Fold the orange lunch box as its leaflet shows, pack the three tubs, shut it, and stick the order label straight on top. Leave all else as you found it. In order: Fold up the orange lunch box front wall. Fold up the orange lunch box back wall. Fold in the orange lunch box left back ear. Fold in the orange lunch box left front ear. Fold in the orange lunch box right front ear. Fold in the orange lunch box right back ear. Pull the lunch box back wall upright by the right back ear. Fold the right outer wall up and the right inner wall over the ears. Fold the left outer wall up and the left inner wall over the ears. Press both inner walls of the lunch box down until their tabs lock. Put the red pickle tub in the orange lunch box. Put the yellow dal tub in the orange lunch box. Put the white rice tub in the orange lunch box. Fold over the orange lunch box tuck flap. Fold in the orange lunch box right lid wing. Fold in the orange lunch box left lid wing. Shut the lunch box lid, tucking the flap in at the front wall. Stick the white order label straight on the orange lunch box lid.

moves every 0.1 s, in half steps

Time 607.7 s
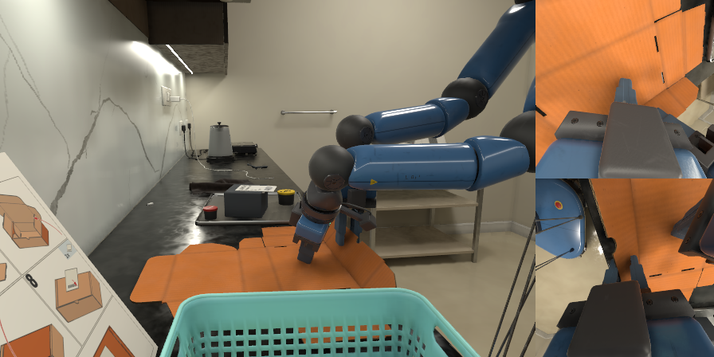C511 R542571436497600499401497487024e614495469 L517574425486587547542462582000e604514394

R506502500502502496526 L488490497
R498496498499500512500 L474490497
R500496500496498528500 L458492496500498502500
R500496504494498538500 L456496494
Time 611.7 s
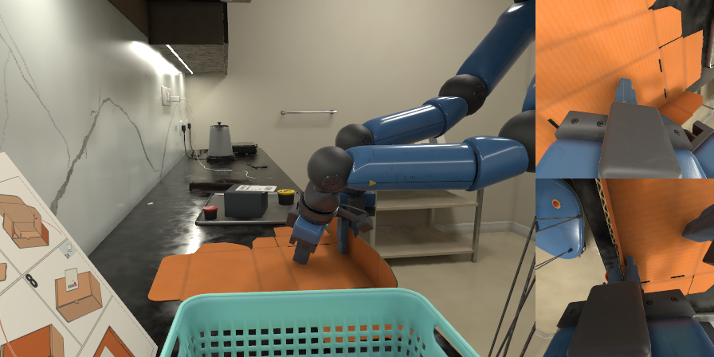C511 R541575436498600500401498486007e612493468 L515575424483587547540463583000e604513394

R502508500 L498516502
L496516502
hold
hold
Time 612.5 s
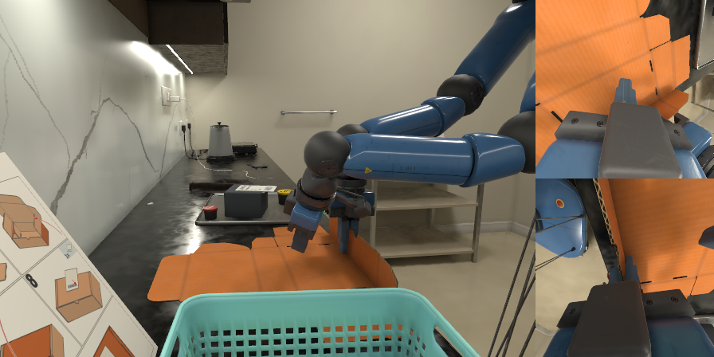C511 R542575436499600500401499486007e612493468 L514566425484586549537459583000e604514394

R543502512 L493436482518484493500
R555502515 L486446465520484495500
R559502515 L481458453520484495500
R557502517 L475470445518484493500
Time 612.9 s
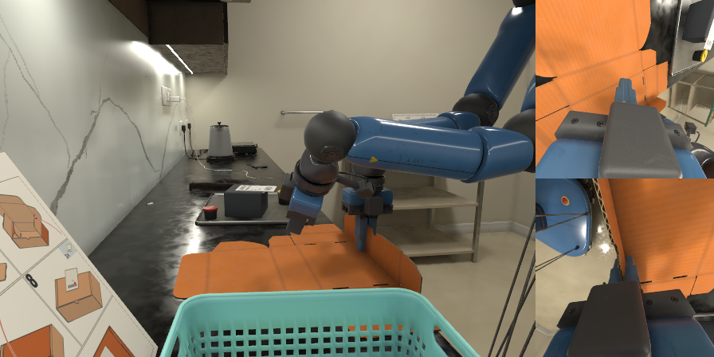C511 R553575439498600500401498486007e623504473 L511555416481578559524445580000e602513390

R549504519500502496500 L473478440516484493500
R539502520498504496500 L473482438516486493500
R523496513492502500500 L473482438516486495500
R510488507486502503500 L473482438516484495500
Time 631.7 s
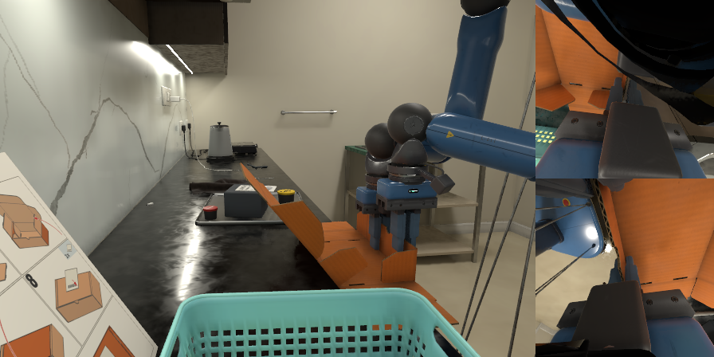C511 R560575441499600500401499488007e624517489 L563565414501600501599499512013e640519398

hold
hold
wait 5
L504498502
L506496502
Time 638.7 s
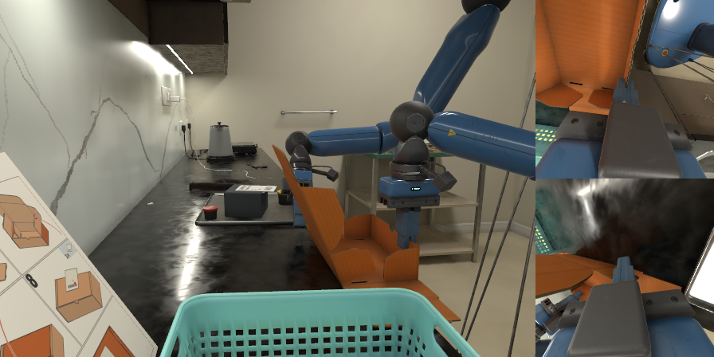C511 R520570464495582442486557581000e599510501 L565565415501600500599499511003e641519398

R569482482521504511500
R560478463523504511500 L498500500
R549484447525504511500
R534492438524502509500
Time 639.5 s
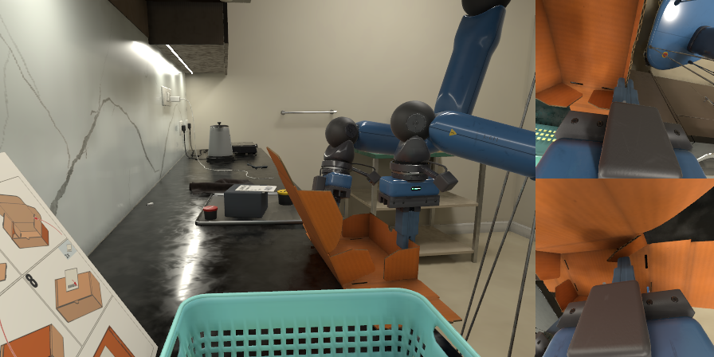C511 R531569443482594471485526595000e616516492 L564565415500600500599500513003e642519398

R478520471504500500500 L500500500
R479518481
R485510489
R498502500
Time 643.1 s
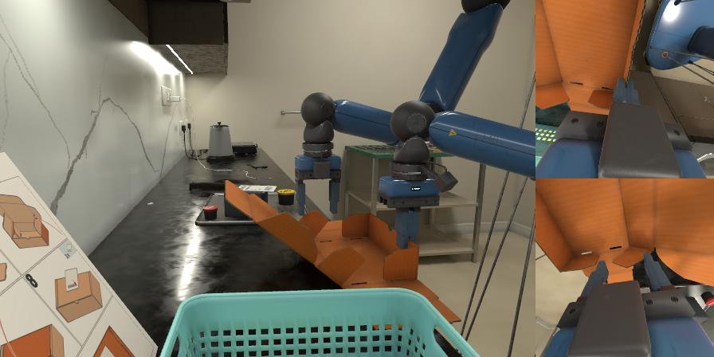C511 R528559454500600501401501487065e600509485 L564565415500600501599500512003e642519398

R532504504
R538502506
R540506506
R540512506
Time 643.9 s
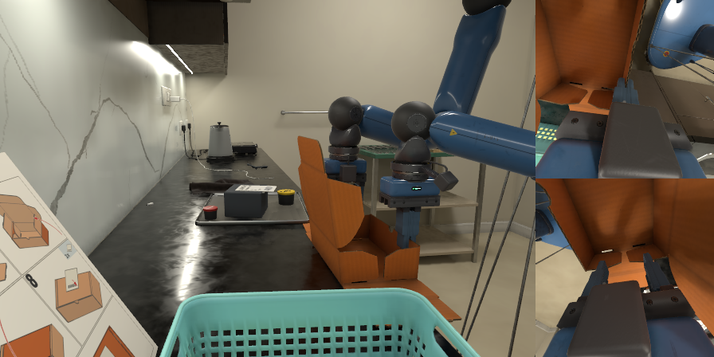C511 R542561455498600500401498487064e613515489 L565565415499600499599501512003e642519398

R503520488
R501522482500500496500 L498498500504500498520
R497518478498502500507
R499518478498500502500 L498492500
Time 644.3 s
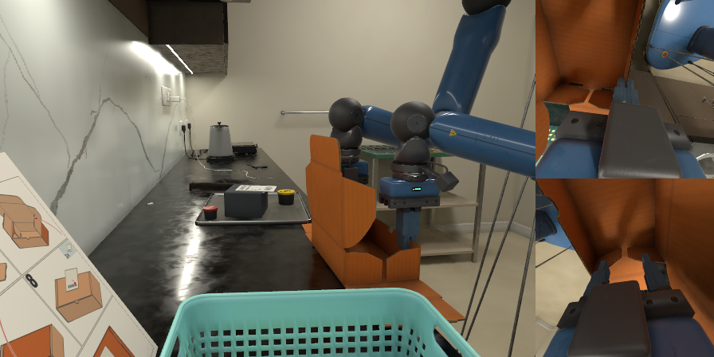C511 R542562452500600501401500487059e612514488 L565565415500600499599500514003e641519398

R499522488 L496470502504496502500
L492446504510486509500
L482436503515470517500
L470438502519454523500
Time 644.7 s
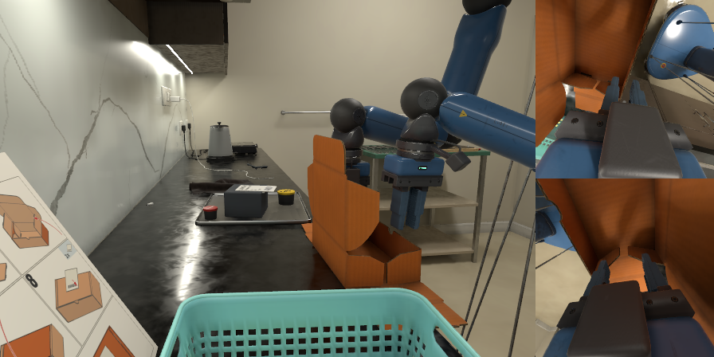C511 R542562451499600501401499487059e612514487 L563555415493600505596506527023e642519398

L460450504523444527500
L454464503524438529512
L450472501524438529500
L450472499522438529500
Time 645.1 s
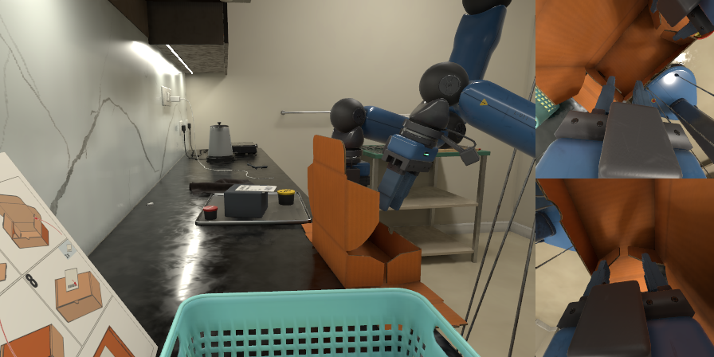C511 R542562451499600500401499487059e612514487 L553544416463592513567516573035e647520397

L452472499522438529500
L454472497522440531500
L454470497522438531500
L454470495524438531500
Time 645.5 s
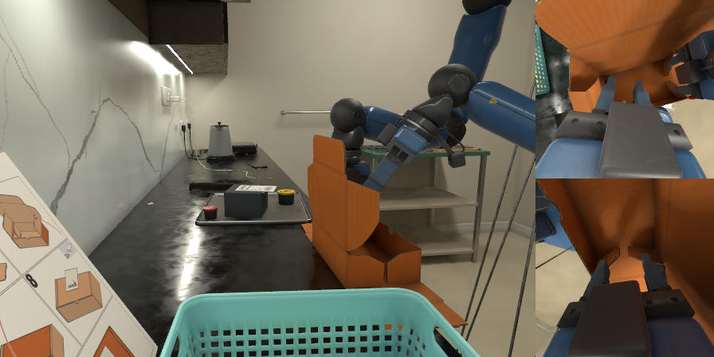C511 R542562451499600500401499487059e612514487 L544537416439579504522512597035e652520396

L454470495524438531500
L452472493521442527500
L434484490513466517500
L420498490506488506500
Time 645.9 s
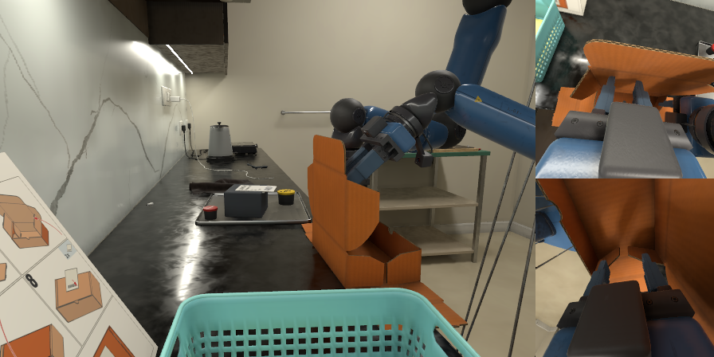C511 R542562451499600500401499487059e612514487 L532533414427568491488500599035e648520398

L424508490
L440512491
L462512494
L482510497
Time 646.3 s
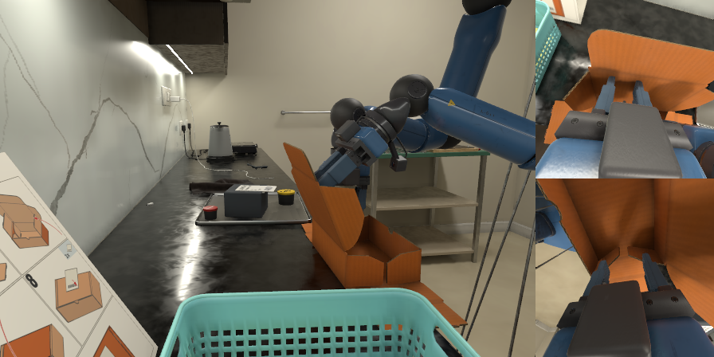C511 R542562450499600500401499487060e612514487 L521534413427568491487500599035e638518400

L518516499
L552522501
L572526500
L580528498
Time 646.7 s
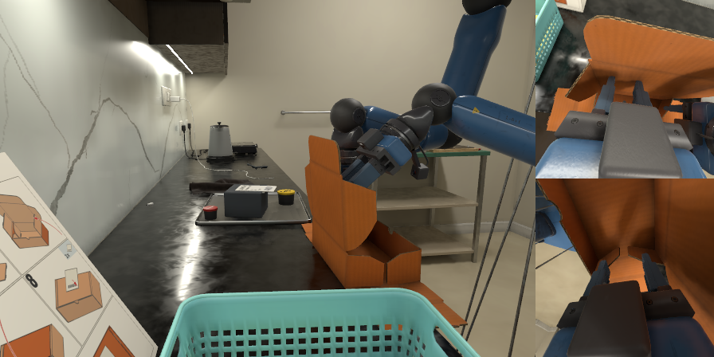C511 R542562451499600500401499487060e612514487 L534539413427568491487500599035e649520397

L582534495
L579542486
L562552469
L545558456
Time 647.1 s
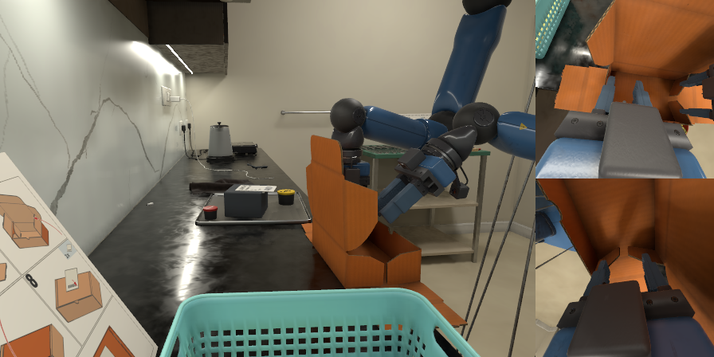C511 R542562450499600500401499487059e612514487 L550547409427568491487500599035e668519392

L529556454
L518546459
L507528476
L498508492
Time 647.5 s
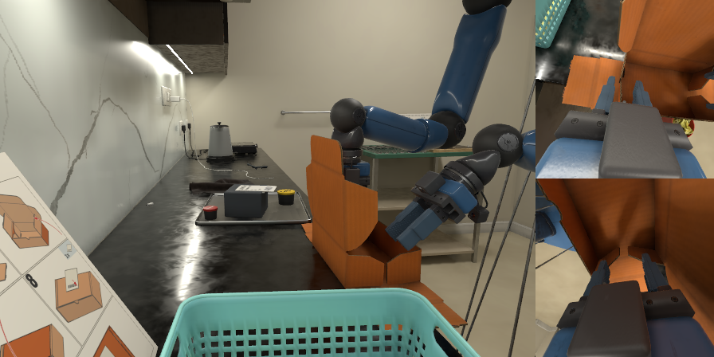C511 R542562450499600500401499487060e612514487 L555556401427568491487499599035e676517392

hold
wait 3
L494504500
L490504499
hold
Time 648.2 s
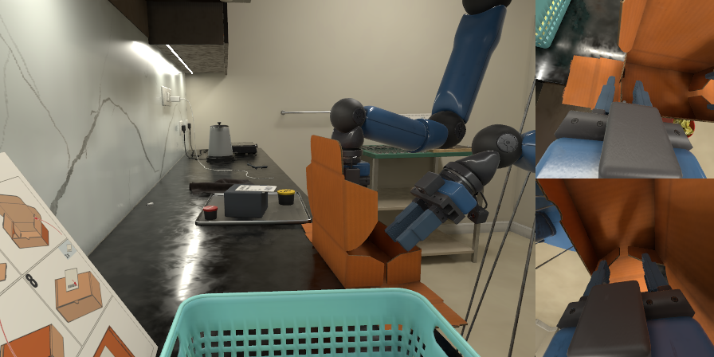C511 R542562450499600500401499487060e612514487 L554556401427568491487500599035e675518392

hold
L492508500
L476532493498498498500
L457554486
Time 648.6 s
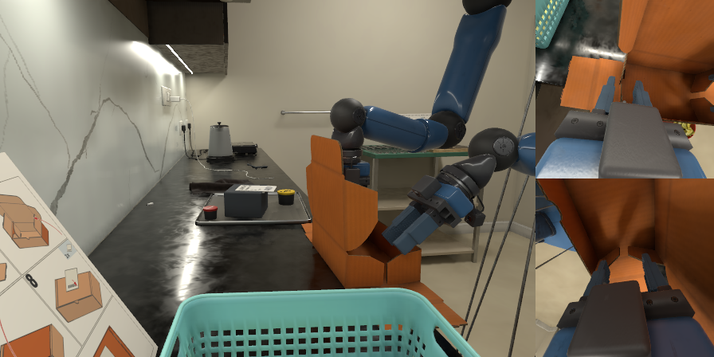C511 R542562450499600500401499487060e612514487 L553558400427568491487500599035e673518393

L451556487500498498500
L452544491500498498488
L458536496
L466532496500500500466
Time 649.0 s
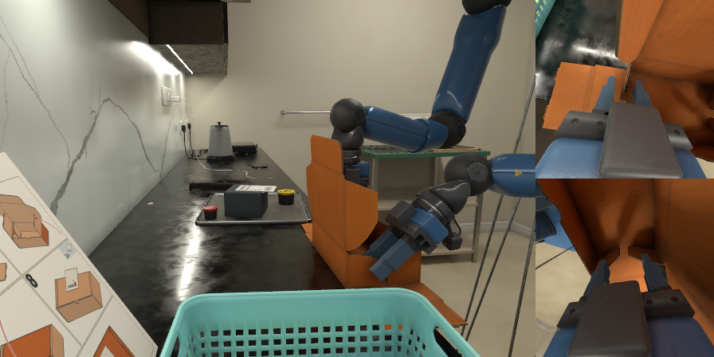C511 R542562450499600500401499487060e612514487 L542569398428569489486501599032e663520395

L482526499
L494518502
L496512502
hold
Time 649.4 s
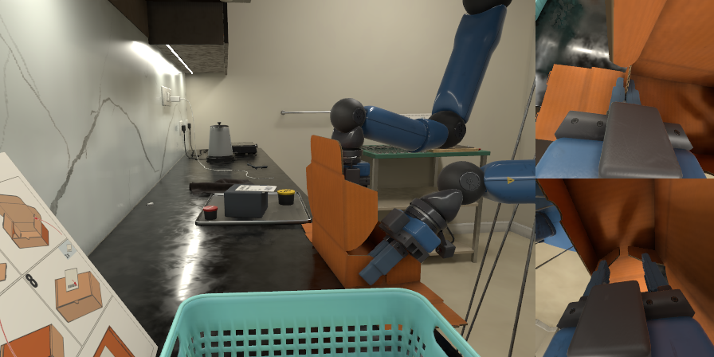C511 R542562450499600500401499487060e612514487 L540572398428568490486500599007e660520395

hold
R498490504495508510500 L498512500
R498464508489518521500
R497456512481538521500
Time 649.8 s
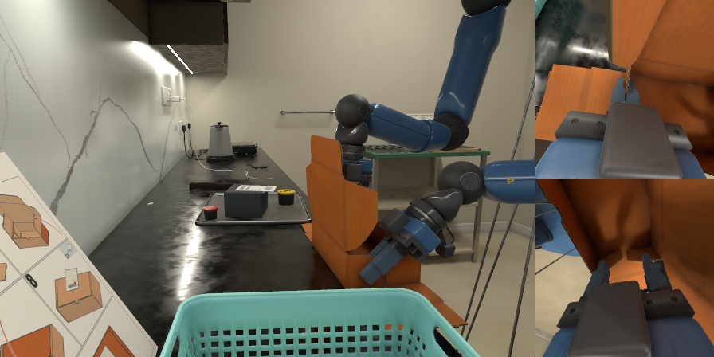C511 R542558451491600497401491493060e617516490 L540572398428568490486500599007e661520395

R497466518475554515460 L498514498
R495478520471560508460 L498518498492500498500
R491486520472562506460 L498520496486500497500
R485488517472562506500 L498520496488500497500
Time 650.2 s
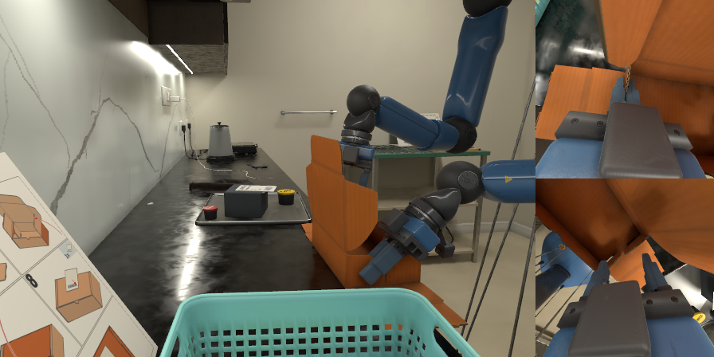C511 R542552455478596484409486539060e625518495 L540572398428568487486504599007e660520395

R481486513470562506500
R475486511470562506460
R471486508470562506464
R468486506472560504500
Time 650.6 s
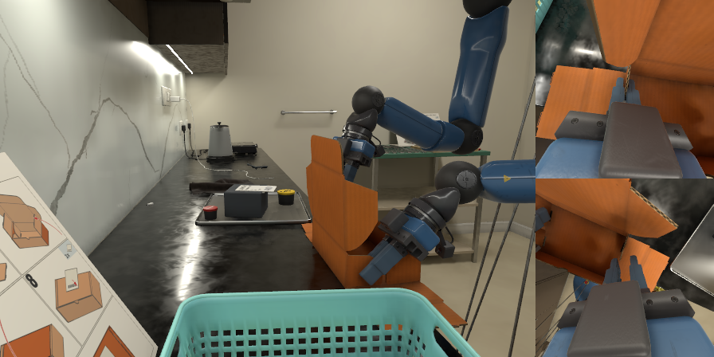C511 R538549458463590476439496579015e631519499 L540572398428568486486505599007e660520395

R466486504472560504500
R466488504472558506500
R466490506476550505500
R458496506486530503500
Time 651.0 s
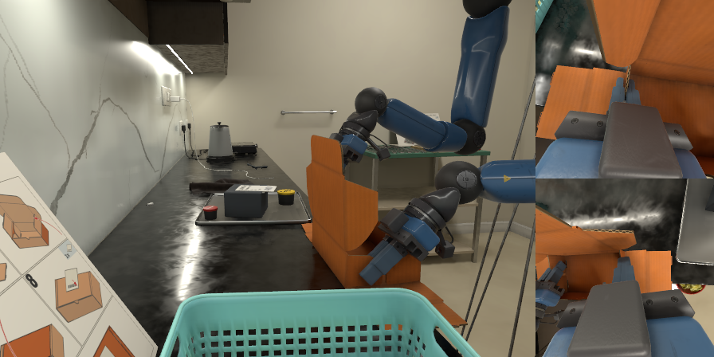C511 R531545459449583477477512596000e632520499 L540572398428568486486505599007e660520395

R446502503
R446506497
R462504494
R506502496
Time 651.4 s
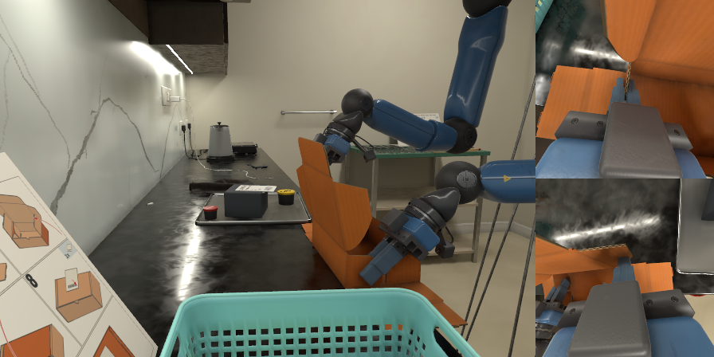C511 R522546459448582478481514597000e625518497 L540572398428568486486505599007e660520395

R550502501498500500500
R573512512490500497500
R577524522482500493500
R568540534474500491500
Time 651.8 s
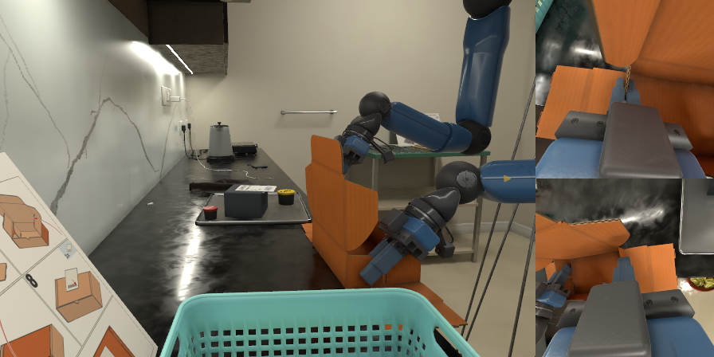C511 R537548462449581472482521596000e639520502 L540572398428568486486505599007e660520395

R560550541467500490500
R556554545465502490500
R553554547465502488500
R554554545465500488500
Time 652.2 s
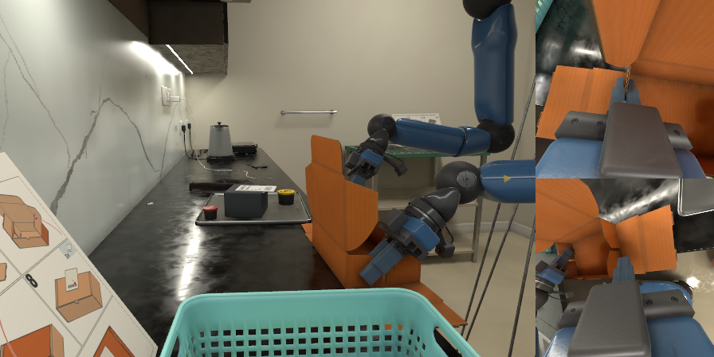C511 R550559472455575452485547587000e656519503 L540572398428568486486505599007e660520395

R552550543465500490500
R542540534472500490500
R529528526480500493500
R511516513
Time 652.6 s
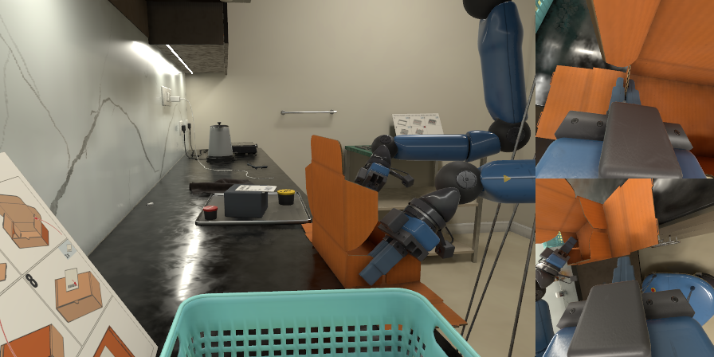C511 R561567479459565436488566574000e661518497 L540572398428568486486505599007e660520395

R500506502498500498500
R496502500
hold
R494506500498502500500
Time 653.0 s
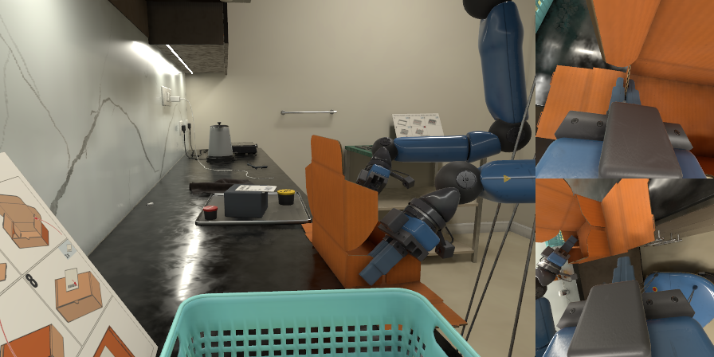C511 R561568480459564435489567574000e661518497 L540572398428568486486505599007e660520395

R490530503490508503500
R487556509480512507500
R485570511473516509500
R479570511473518509500
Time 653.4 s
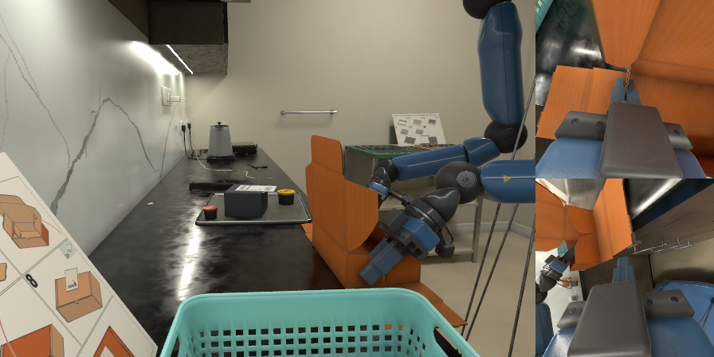C511 R559578481451553431491576564000e658518496 L540572398428568486486505599007e660520395

R460552504482514507500
R442524497490512505500
R458482498496506504500
R484444501502502502500
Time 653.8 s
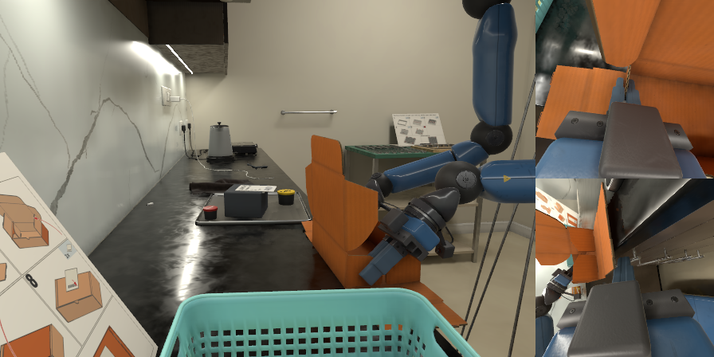C511 R551582482443543430492582557000e650519499 L540572398428568486486505599007e660520395

R494422498510502501500
R495416486512500501500
R496416470514500503500
R497420454516500503500
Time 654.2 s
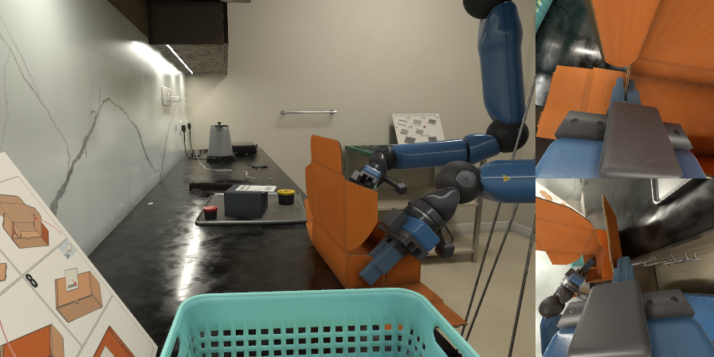C511 R550562477441549436491575566000e660518498 L540572398428568486486505599007e660520395

R500430436516500503500
R500448434512500503500
R492498494500498500500
R477548559490498497500
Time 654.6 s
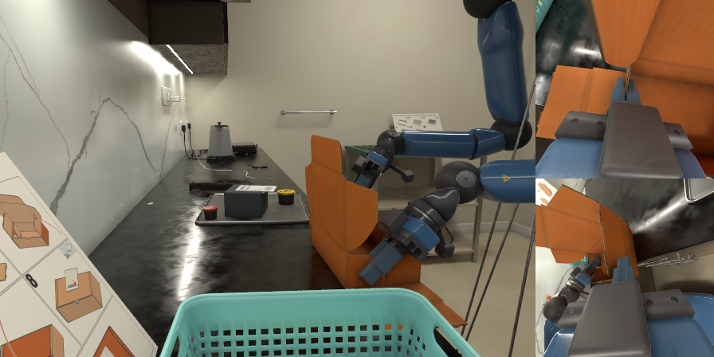C511 R551555470441553439490571570000e664517501 L540572398428568486486505599007e660520395

R454572570488500497500
R433570550490500499514
R413546519496500500500
R406512493504500498530
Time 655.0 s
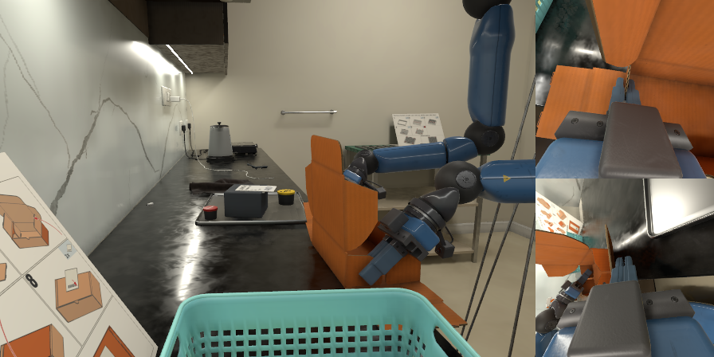C511 R535568480442549435490575565010e647520501 L540572398428568486486505599007e660520395

R437476474510502501500
R480452465514502501524 L498520498
R502448456518500501500
R505454450520500503504
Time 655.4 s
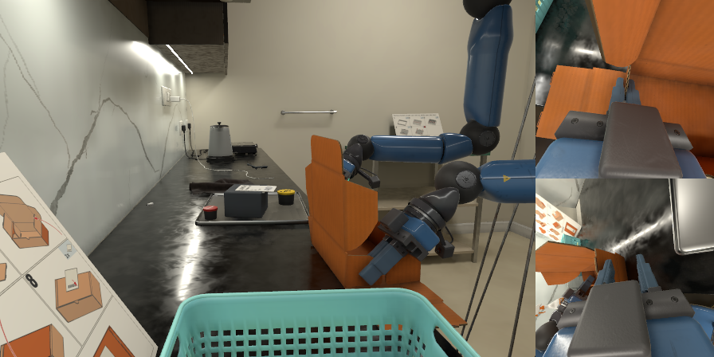C511 R530558472441556442490567574045e644520502 L540572398428568486486505599007e660520395

R505468444520500503500
R503478440518500503500
R503490440512500503500
R505502444508500500505
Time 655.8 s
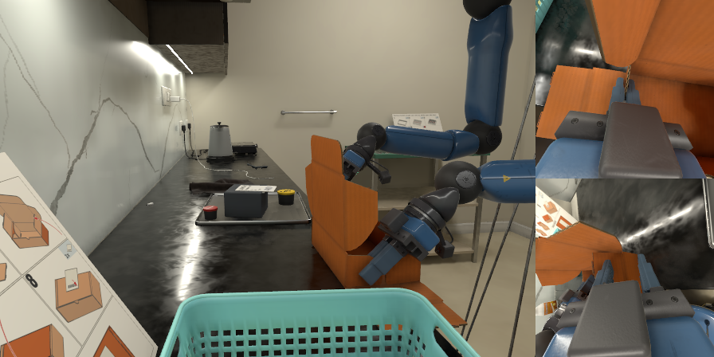C511 R532553461439561449489558581045e646520503 L540572398428568486486505599007e660520395

R505514454508498500500
R502522462510498501500
R502528470514500501500
R501532478518500503500
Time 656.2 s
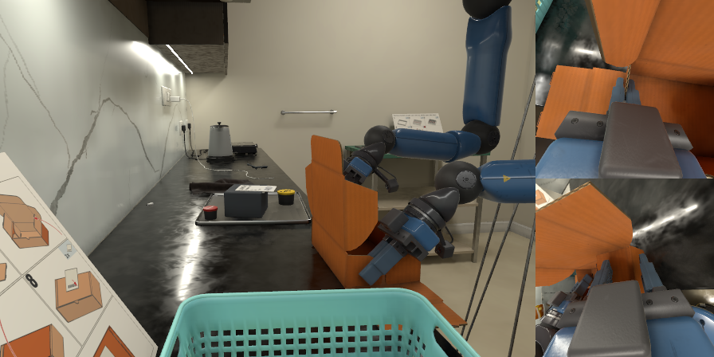C511 R533558452438565455488549587050e645520504 L540572398428568486486505599007e660520395

R499534484524498503500
R499534490528498502492
R498532496530500502500
R498532502532500502486
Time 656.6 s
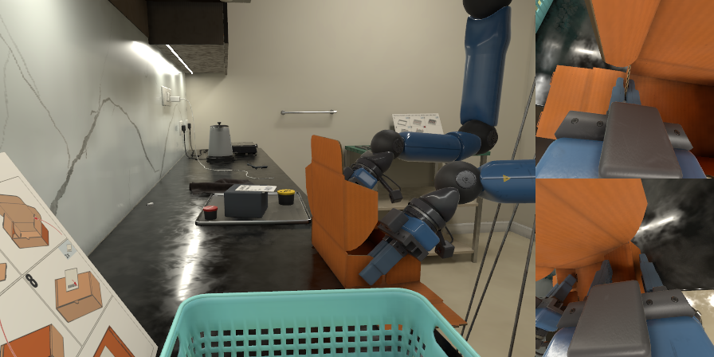C511 R534563450436570469487530595046e642520503 L540572398428568486486505599007e660520395

R498530504534500502500
R498528502532500502493
R496526502532500502500
R496526504530500502496
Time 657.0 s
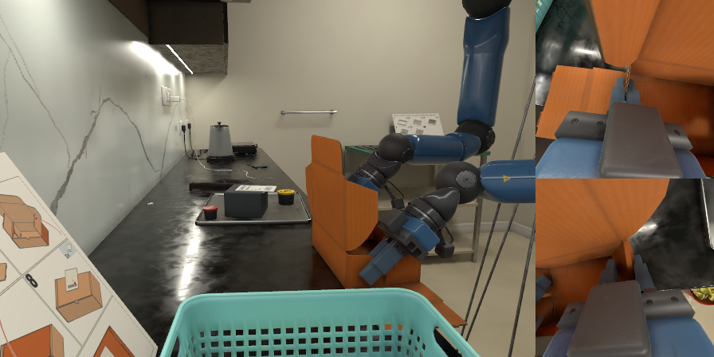C511 R533566451433573485487508599033e639520502 L540572398428568486486505599007e660520395

R496524508526498499500
R494520508522500499490 L496520498
R481512509520500501500 L486516497
R470510506520500501500 L472512494
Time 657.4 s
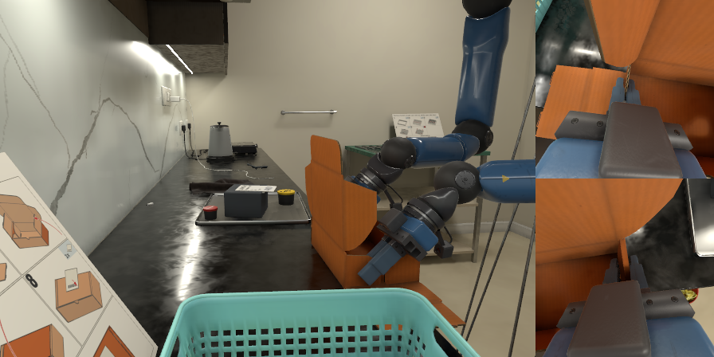C511 R532568453432573499486488598021e637520500 L539572398428568486486505599007e659520395

R460506506520502501500 L462512492
R460504506518502501490 L464512492
R474502507512500501490 L478512493
R490502505506500500491
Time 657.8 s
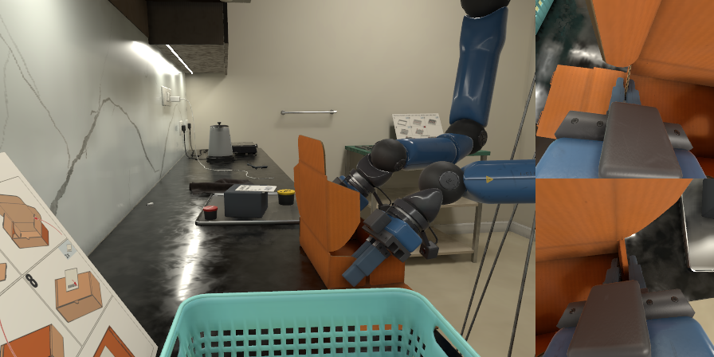C511 R526568453431572505486480597018e631519496 L533572397428568486486505599007e653520396

R500504506506502500491
R500504506508502500492
R498506506508502500500
hold
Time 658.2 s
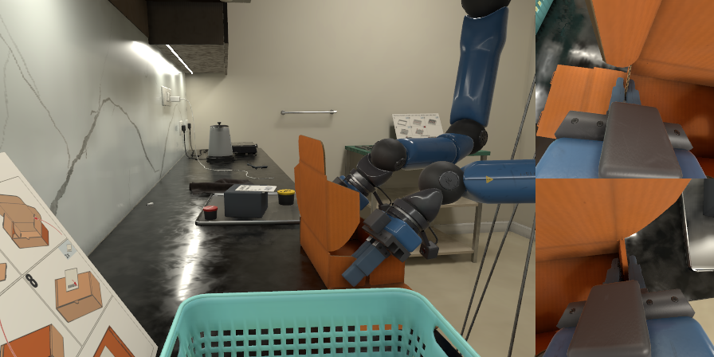C511 R526568453431573504486482597016e632519496 L533572397428568486486505599007e653520396

hold
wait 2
R496514502496502498500
R494526500484502495504
R496538498480502495500
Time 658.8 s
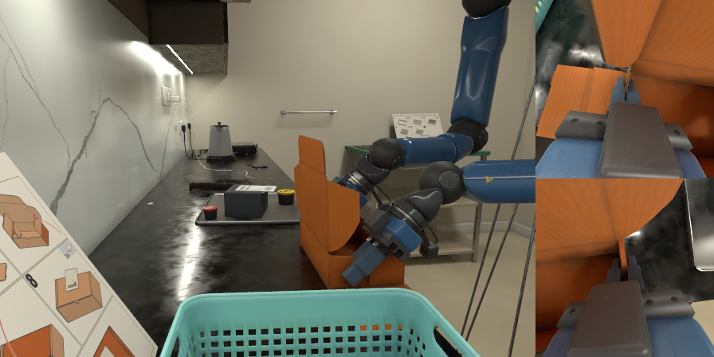C511 R526568453432573498486489598015e632519497 L533572397428568486486505599007e653520396

R496548498482502495500
R498550498490500495500
R498544500
R498542500
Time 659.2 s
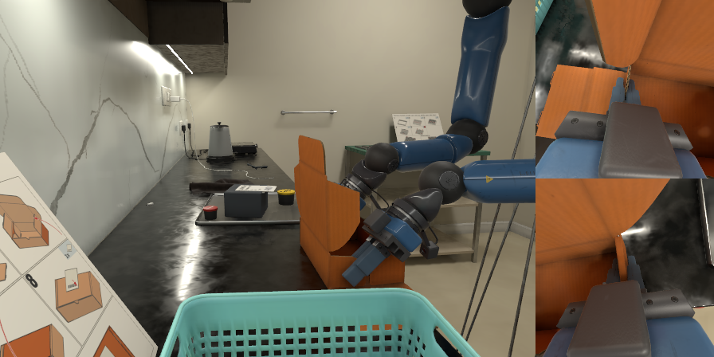C511 R526572453434575491486499599014e632519497 L533572397428568486486505599007e653520396

R496536500
R496522500500500502500
R496510500498500504490
R496508500
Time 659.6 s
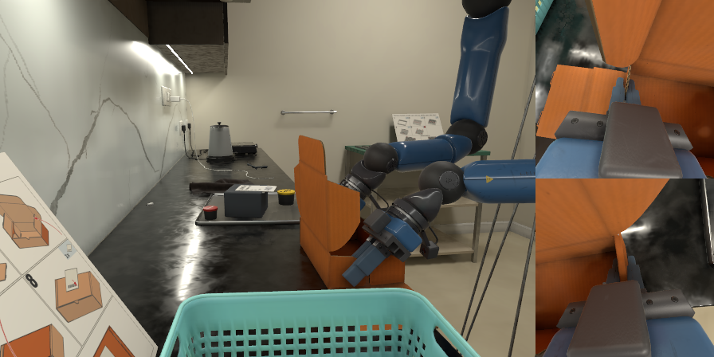C511 R526572452435576491486500599013e632520497 L533572397428568486486505599007e653520396

hold
hold
hold
hold
hold
